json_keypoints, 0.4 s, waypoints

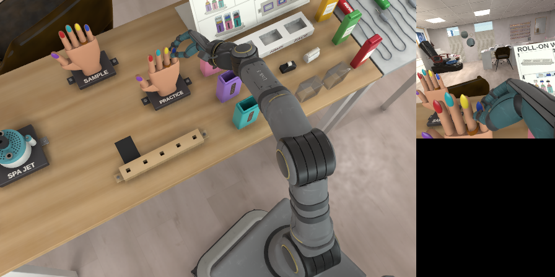R 636 -117 191, 48 64 -60, 81 -58 3, 6, tips 16 30 104, 18 48 105, 6 49 105. Base. Camera 177 239 1061, 24 -27 -93, -69 -73 3
{"arm": {"points": [578.7, -194.1, 262.7, 625.9, -109.3, 190.9, 646.8, -124.3, 191.6], "thumb": [15.7, 30.1, 103.8], "index": [17.5, 47.7, 105.3], "middle": [5.9, 49.2, 104.6]}, "base": [0.0, 0.0, 0.000]}

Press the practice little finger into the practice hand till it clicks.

{"arm": {"points": [578.8, -195.5, 261.5, 625.5, -110.2, 189.9, 647.8, -126.2, 190.7], "thumb": [15.5, 28.9, 103.9], "index": [17.4, 48.7, 105.3], "middle": [6.0, 50.2, 104.6]}, "base": [0.2, -0.3, 0.000]}
